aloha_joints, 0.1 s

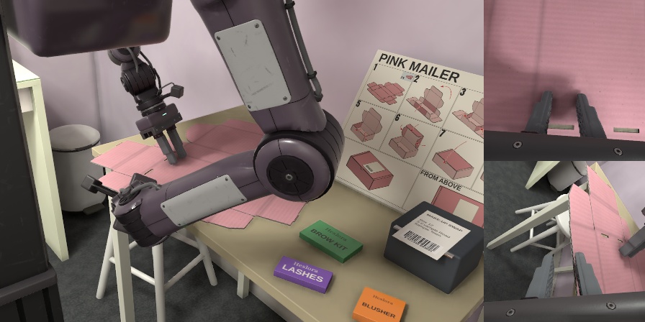R joints 24 20 -124 86 39 -16 -31, 166 129 6, 34 78 -53, 59 26 76, 25. L joints 34 70 -91 100 -17 -1 37, 341 246 19, 22 -46 -86, -91 -41 -1, 29. Torso joints 921. Base. Camera -184 -638 551, 57 68 -47, 78 -62 5
[0.594, 1.222, -1.586, 1.741, -0.291, -0.015, 0.647, 0.27, 0.412, 0.340, -2.168, 1.498, 0.685, -0.271, -0.542, 0.23, 0.921, 0.000, 0.000, 0.000]

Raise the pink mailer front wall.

[0.592, 1.215, -1.591, 1.733, -0.299, -0.022, 0.646, 0.27, 0.436, 0.341, -2.154, 1.500, 0.648, -0.270, -0.523, 0.23, 0.921, 0.000, 0.000, 0.000]
